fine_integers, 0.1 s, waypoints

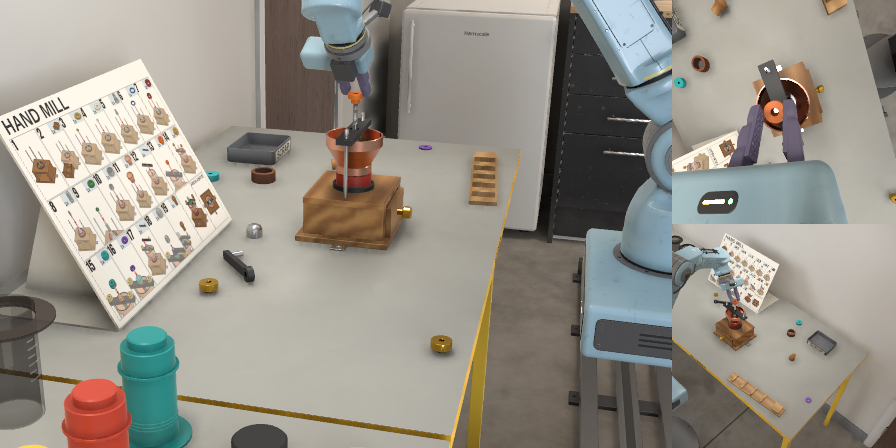R 550 2 995, -11 -58 -80, -99 17 1, 23. Base. Camera 230 1432 1312, 23 -91 -35, -97 -25 2
54964,226,99500,16775,-19816,5384,2295,0,0,0

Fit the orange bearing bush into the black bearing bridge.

54964,226,97500,16812,-19896,5407,135,2,-56,0
